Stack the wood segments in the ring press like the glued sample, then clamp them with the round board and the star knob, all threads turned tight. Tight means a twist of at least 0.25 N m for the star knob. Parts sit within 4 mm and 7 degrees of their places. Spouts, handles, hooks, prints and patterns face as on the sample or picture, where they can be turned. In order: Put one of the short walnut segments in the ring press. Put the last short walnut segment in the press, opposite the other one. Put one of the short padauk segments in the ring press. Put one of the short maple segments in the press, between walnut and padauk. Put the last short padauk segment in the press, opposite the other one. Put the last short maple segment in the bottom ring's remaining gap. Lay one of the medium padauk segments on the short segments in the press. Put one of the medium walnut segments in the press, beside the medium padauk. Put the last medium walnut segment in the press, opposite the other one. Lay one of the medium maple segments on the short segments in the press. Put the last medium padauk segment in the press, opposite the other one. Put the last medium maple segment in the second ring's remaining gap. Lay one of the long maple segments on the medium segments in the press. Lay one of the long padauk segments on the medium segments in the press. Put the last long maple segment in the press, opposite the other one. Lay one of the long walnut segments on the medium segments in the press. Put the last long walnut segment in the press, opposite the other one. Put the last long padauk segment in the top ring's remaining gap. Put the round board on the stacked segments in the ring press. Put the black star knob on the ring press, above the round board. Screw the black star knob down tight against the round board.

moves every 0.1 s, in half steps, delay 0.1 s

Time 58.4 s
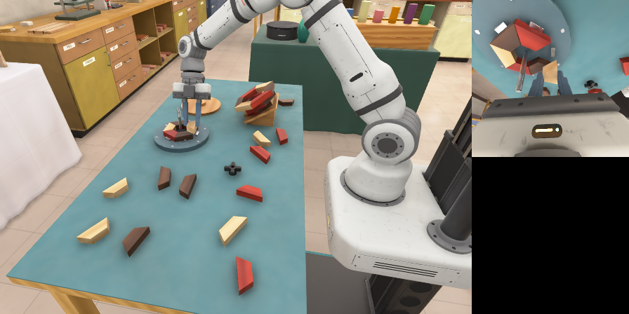C536 R467609450496590458599499488027e538509431

R497504514
hold
hold
hold
R500510500
R498520502
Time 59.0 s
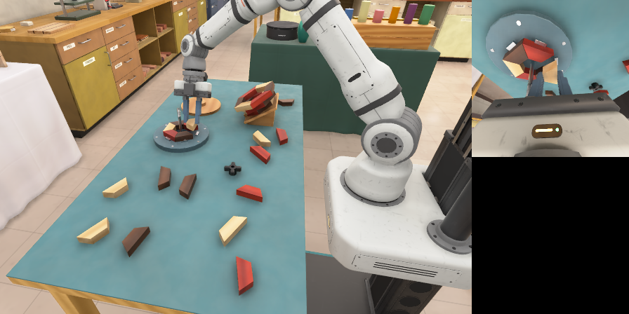C536 R467610454493591459598499482027e537510433

R496524502
R494520502
R496518500
R500516500
R502514500
